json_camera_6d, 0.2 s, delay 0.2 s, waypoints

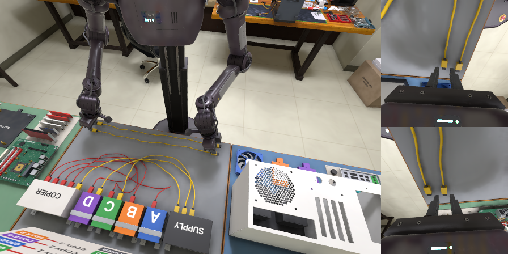R -505 -6 905, -39 46 80, -21 80 -57, 26. L 113 102 833, 28 60 75, 21 -80 56, 26. Base. Camera 1540, 1 -58 -82
{"right": {"position": [-0.505, -0.006, 0.905], "rotation": [0.896, 0.390, 0.211, -0.213, 0.796, -0.567], "gripper": 0.026}, "left": {"position": [0.113, 0.102, 0.833], "rotation": [-0.939, 0.001, 0.345, 0.207, -0.799, 0.565], "gripper": 0.026}, "base": [0.000, 0.000, 0.000]}

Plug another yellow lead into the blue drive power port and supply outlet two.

{"right": {"position": [-0.505, -0.006, 0.904], "rotation": [0.898, 0.386, 0.213, -0.208, 0.797, -0.568], "gripper": 0.026}, "left": {"position": [0.112, 0.104, 0.833], "rotation": [-0.937, -0.003, 0.349, 0.213, -0.799, 0.563], "gripper": 0.026}, "base": [0.000, 0.000, 0.001]}
